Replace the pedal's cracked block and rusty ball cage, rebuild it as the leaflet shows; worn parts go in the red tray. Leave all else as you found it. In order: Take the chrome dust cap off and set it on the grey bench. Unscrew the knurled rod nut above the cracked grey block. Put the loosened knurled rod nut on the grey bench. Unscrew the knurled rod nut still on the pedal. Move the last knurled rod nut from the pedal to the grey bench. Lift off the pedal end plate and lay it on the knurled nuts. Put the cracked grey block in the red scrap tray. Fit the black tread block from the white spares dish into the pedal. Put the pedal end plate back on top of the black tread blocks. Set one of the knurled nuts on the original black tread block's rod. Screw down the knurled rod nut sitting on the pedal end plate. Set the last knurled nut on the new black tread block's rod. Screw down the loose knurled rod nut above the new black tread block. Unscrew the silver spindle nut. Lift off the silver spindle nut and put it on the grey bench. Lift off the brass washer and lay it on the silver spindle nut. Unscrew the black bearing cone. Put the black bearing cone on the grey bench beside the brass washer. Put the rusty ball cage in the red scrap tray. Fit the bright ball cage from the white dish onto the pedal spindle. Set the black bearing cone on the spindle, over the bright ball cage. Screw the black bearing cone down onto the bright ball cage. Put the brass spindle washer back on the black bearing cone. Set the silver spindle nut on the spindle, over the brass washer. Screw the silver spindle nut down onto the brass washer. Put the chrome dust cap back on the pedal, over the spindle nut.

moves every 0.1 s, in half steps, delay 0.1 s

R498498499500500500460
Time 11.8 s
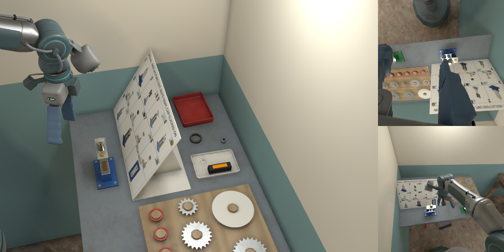C548 R428712437500600500512500599090e351614393

R500500500500488500460
R502504506500472500460
R505512511500452500460
R509522514500438500475
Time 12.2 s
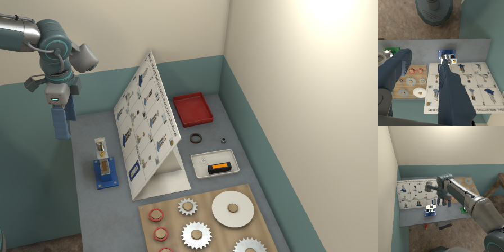C548 R428713438500600500499500600050e352614394

R511532515500428500500
R514534517502426499500
R512536517502426499500
R511536515500426500500
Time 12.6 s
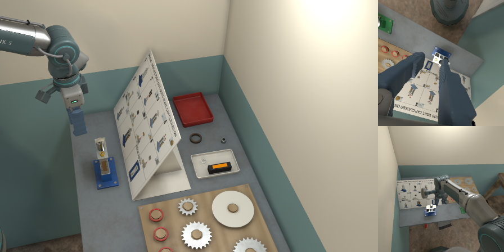C548 R431720442500600500451500587036e357616397

R509538516500426500500
R512538517502426499500
R511540515502426499500
R511542515500426500500
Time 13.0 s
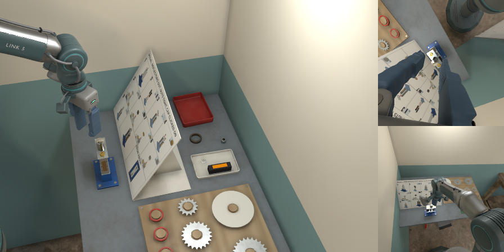C548 R434729446500600500410500544036e364619402

R511540515500428500500
R509538516500432500500
R508534512502440499500
R505532511502448499500
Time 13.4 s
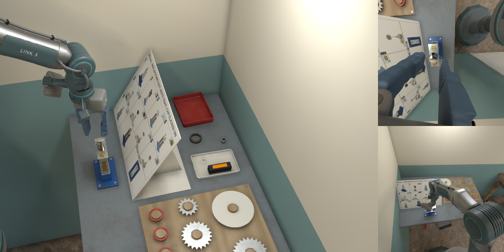C548 R437738450500600500400500497036e370622407

R504528507500460500500
R504524505499470498500
R501516504499480498500
R498506501
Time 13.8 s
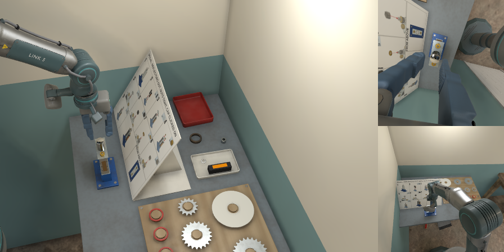C548 R438743451500600500403500475036e373623409

hold
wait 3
R497496497
hold
hold
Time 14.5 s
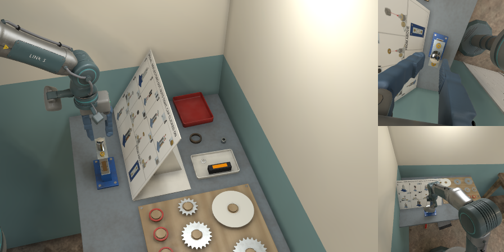C548 R438743451500600500404500473036e373624409

R497496497
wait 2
R498508499
R498524499
R498538499
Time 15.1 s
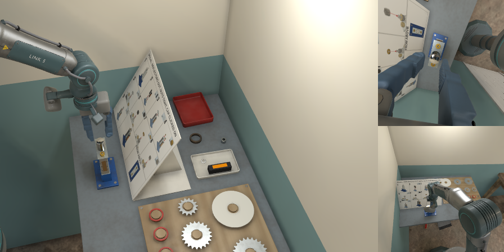C548 R438745451500600500404500473036e374624409

R499544498502500499500
R499540498
R499530498
R499518498
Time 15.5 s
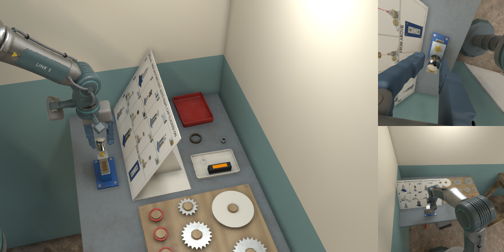C548 R438753451500600500404500473036e378626412

R500510500
R499504498
hold
hold
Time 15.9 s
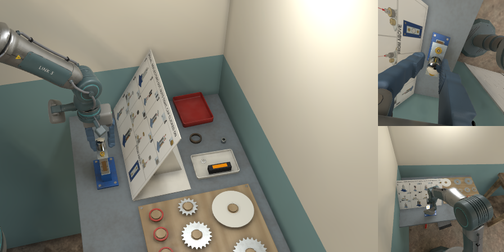C548 R439756451500600500404500473036e380628413

R498498499500500500478
hold
hold
hold
hold
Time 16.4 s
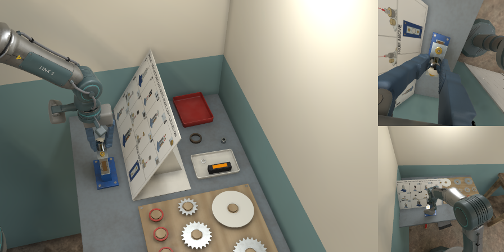C548 R439756451500600500404500473025e380628413

hold
R498496499
R498494499
R498492499
R497492497
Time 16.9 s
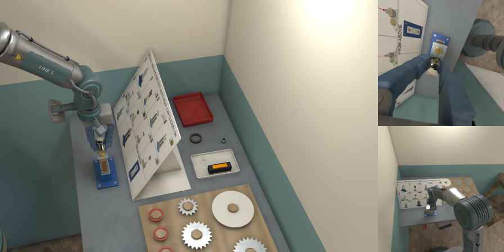C548 R439755451500600500404500473025e379627413

R497488497
R498482499
R498476499
R498470499
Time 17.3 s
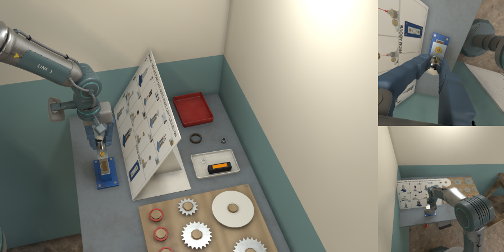C548 R439753451500600500404500473025e378626412

R498466499
R498466499
R499476498
R496484501
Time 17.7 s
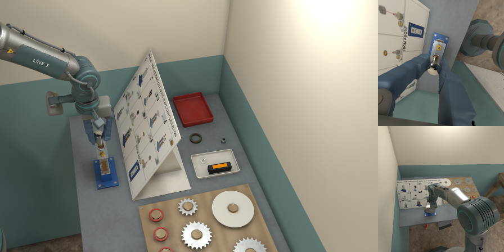C548 R438747451500600500404500473025e376625410

R476484518
R453482537
R432506552
R428540558
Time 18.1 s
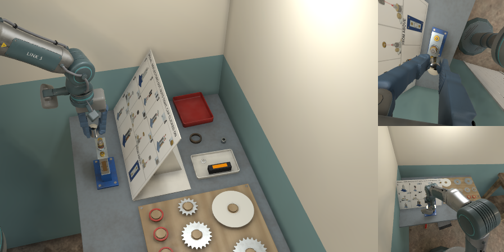C548 R431745458501600500404501473025e371623412

R436574551
R452592540
R464604526
R474606516
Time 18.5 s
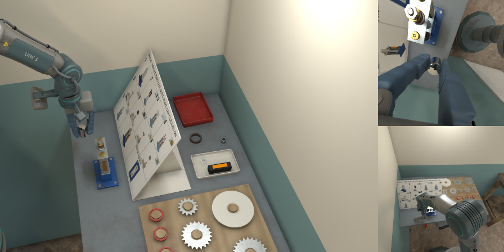C548 R420763467500600499404500473025e375629422

R482600510
R489588505
R492570502
R496552499
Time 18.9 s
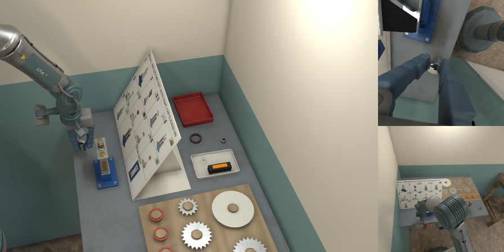C548 R418782469500600500404500473025e382638432

R497536497
R497524497
R498512499
R498506499500498500511
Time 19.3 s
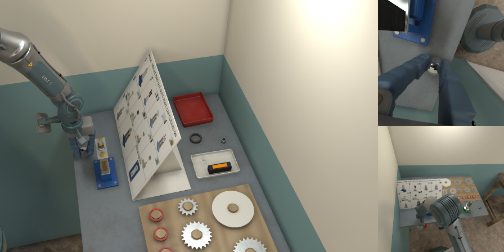C548 R418788469500600500404500473025e385641434

hold
R498500499500500500500
hold
R498496499
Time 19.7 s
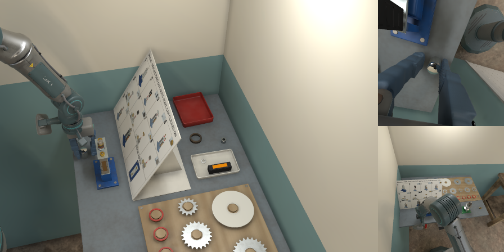C548 R418789469500600500404500473036e385642435

R498484499
R497476497
R495480497
hold
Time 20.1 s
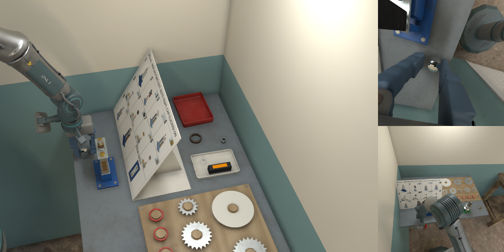C548 R418786468500600500404500473036e384641434

hold
hold
R499470498
R499440498500500500503
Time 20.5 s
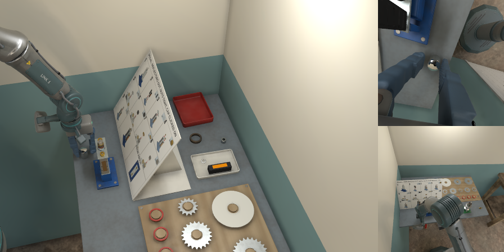C548 R418786468500600500404500473036e384640433

R499418498
R501412496500498500500
R509402489500496500500
R515392481500494500500
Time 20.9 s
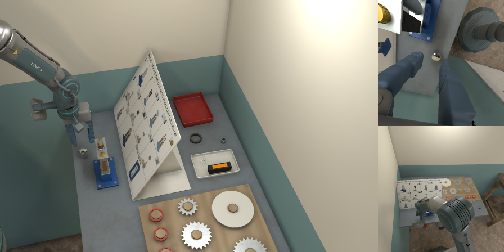C548 R418770468500600500404500472039e377632427

R526392469500490500500
R539400457500484500500
R555426439498478501500
R566456428498474501500
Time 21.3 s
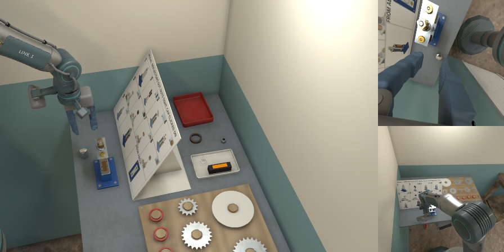C548 R425749461500600501407501464039e370624415

R564494430498474501500
R555522439498476501500
R535540458498484499500
R520542475499492498500
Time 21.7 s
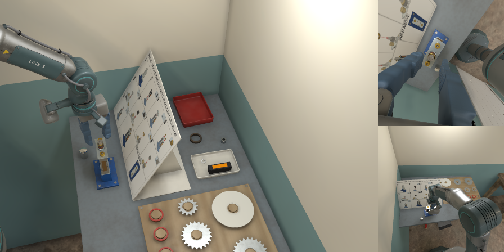C548 R437749448499600501415500448039e374624409

R505536490499496498500
R501528498
R500516500
hold
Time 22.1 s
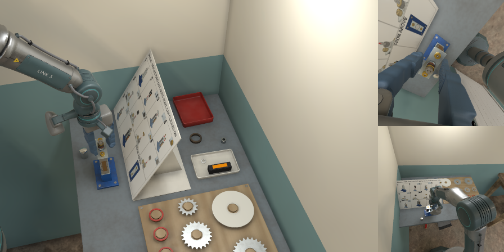C548 R439756447500600500416500446039e379627410

hold
hold
R507498504
R518498505
R530500482
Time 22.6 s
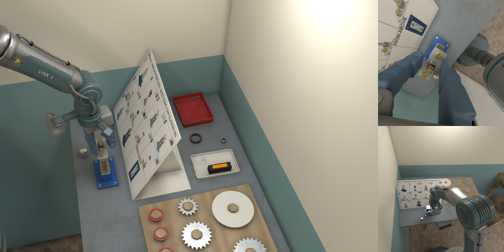C548 R440756447500600500416500446039e381628411

R537498457
R532498455
R507498477
R481498519
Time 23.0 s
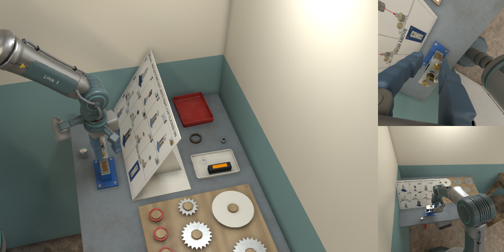C548 R444756441499600500416499446039e383628409

R464496547
R476494543
R501496516
R526498477
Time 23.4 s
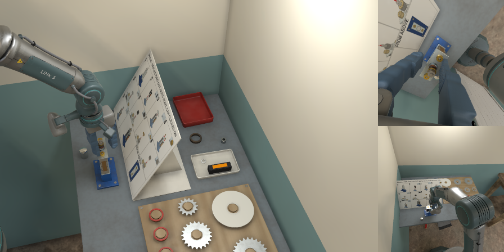C548 R440756448500600500416500446039e381628412

R540498452
R530498455
R506498479
R481496519
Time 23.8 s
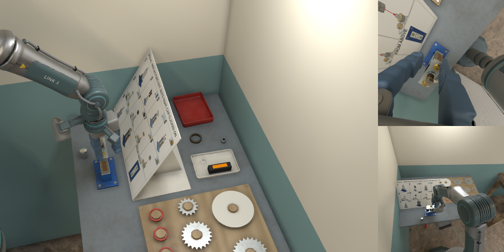C548 R444757441499600500416499446039e383628409

R465496544
R477496541
R501498516
R526498477
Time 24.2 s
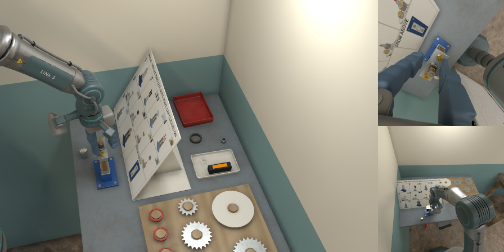C548 R440756448500600500416500446039e381628411

R540498452
R530496455
R506498479
R481496519
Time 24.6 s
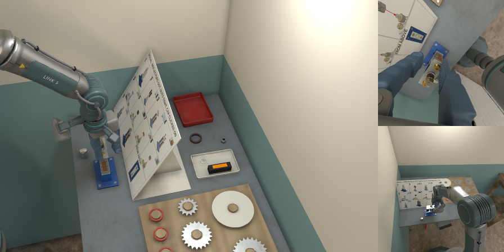C548 R445757441500600500416500446039e383628409

R465496544
R477496541
R501498516
R526498477
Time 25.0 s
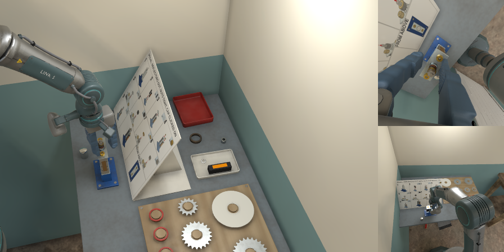C548 R440756448500600500416500446039e381628412

R540498452
R532498455
R508498479
R480498517
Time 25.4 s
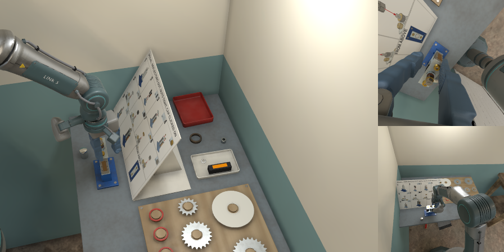C548 R444756441499600500416499446039e383628409

R465496544
R477496541
R501496518
R526498477
